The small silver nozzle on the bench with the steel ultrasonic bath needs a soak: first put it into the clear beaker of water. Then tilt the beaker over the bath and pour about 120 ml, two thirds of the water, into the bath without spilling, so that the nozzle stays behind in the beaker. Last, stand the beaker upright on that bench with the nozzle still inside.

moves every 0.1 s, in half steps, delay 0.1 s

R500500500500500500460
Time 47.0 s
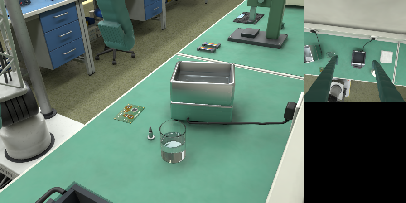C533 R470539327500600500446500416190e400484423

R501506509500500500460
R504514521500502500460
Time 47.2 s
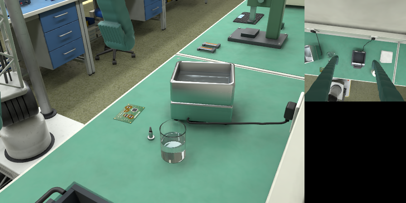C533 R470539328500600500446500416190e400484423

R509528544500508500500
R515546566500516500500
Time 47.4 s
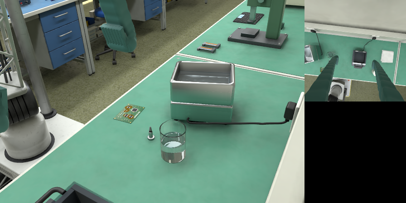C533 R471541330500600500445500417189e399483425

R519558583499522498460
R517560588499524498460
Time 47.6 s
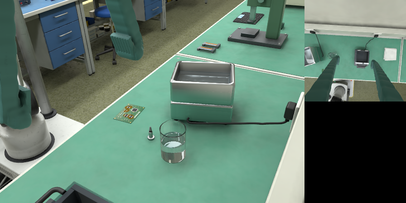C533 R473547338499600500439500421175e397480431

R518560590499524498460
R519562587501526497460
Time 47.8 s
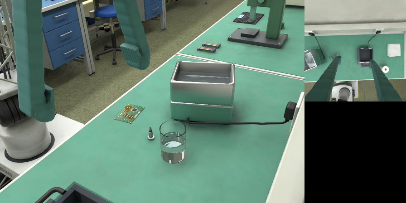C533 R475554348499600499432499427157e393477440

R519562587501526497460
R519562587502524499460
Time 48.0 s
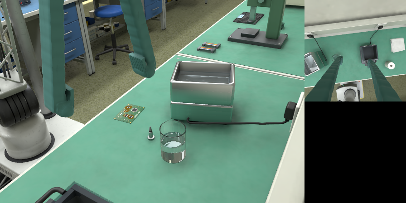C533 R477560357499600499425499434139e390474448

R520562589503524498460
R519562587502524496460
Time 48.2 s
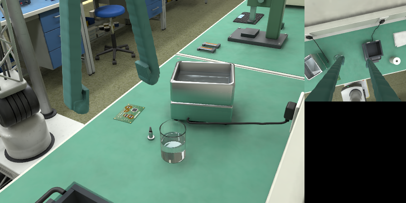C533 R479567366499600499420498441121e387473454

R516562586502524496460
R517562588502524499460
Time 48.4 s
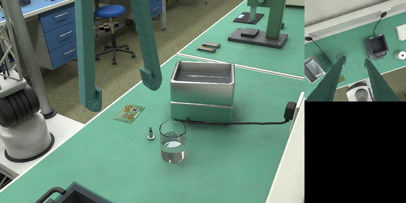C533 R481574376499600499414499448103e384471459

R519562587503524498460
R520562589503524498460
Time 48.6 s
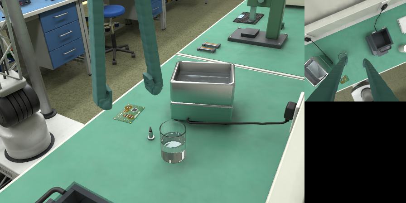C533 R483581385499600498410498456085e382470463

R518562585503526498460
R520566584503526498463
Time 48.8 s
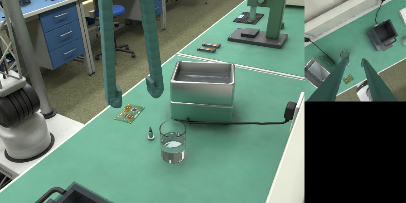C533 R485588395499600499406499465067e380470467

R517570579503524498500
R515578573503522498500
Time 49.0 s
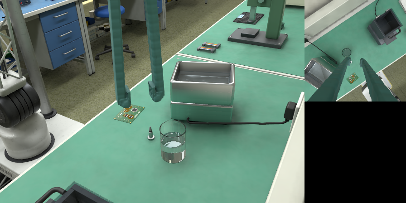C533 R487595404499600499403499474049e379469469

R512586561503518498500
R510592546
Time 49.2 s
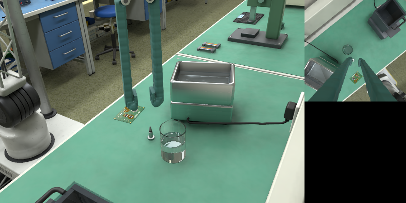C533 R488604411499600499402499482034e379469471

R505580527
R503558512
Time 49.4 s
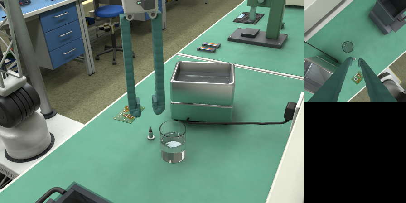C533 R489614415499600499401499484034e380469471

R500530504
R500512500
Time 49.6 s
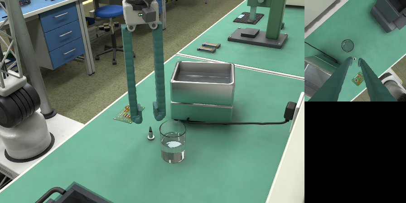C533 R489619416499600500401499484034e382470471

hold
hold
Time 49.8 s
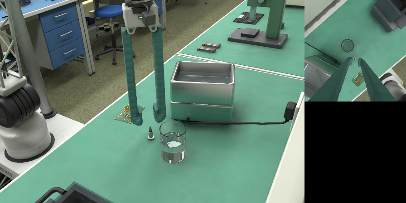C533 R489620416500600500401500484034e382470471

hold
R503508501500502500490
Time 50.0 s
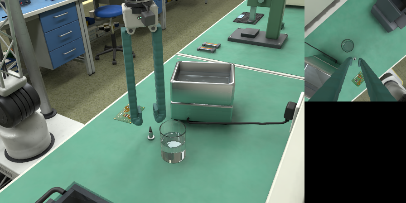C533 R489620416500600500401500484034e382470471

R506518501
R506534501500500500500
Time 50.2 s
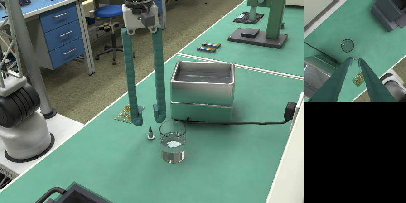C533 R490621416500600500401500485033e383470470

R504542500500498500467
R502538499
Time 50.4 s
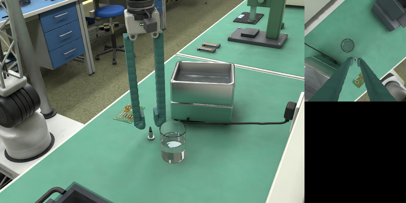C533 R490625416500600500401500484022e384470470

R502524499
R500512500
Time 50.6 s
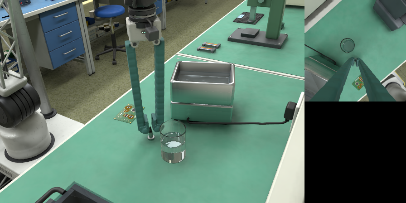C533 R491628416499600500401499484005e386470469

hold
hold
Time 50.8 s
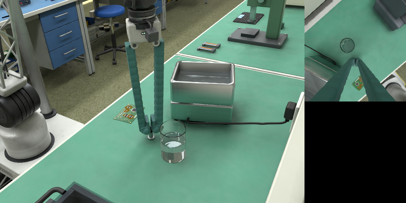C533 R491629416500600500401500484002e386470469

R500492500
R502474499
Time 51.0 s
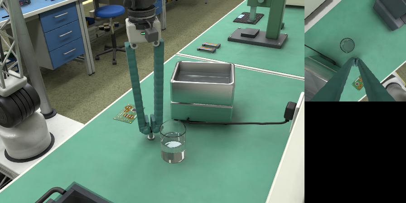C533 R491629416500600500401500484002e386470469

R506442494
R511418488
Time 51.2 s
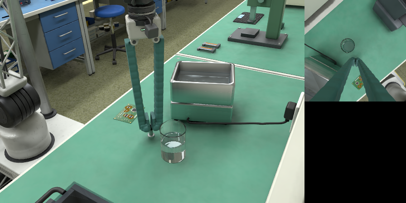C533 R491625416500600500401500484002e385470469

R514406482
R519410474
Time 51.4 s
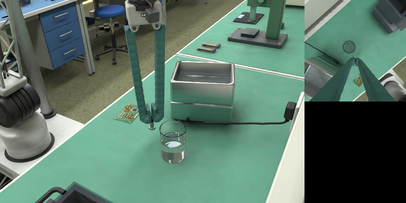C533 R492615415500600500401500484002e383470470

R528430466
R536452459
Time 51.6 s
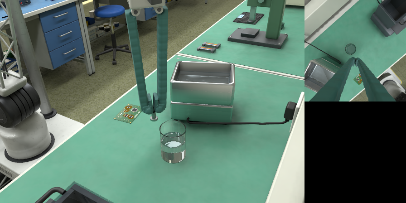C533 R494606411500600500401500484002e383470470

R544476446
R549492439
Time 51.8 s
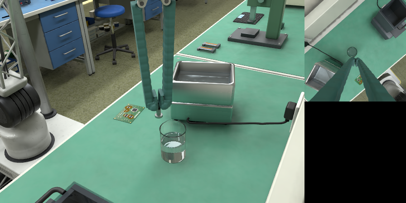C533 R500601405500600500401500484002e389471465

R541502448
R528502466
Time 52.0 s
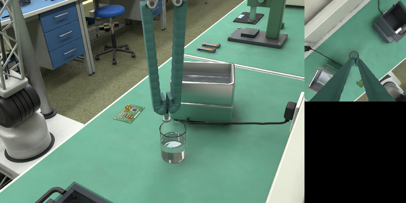C533 R504602400499600501401499484002e393472463

R512500485
R504500495
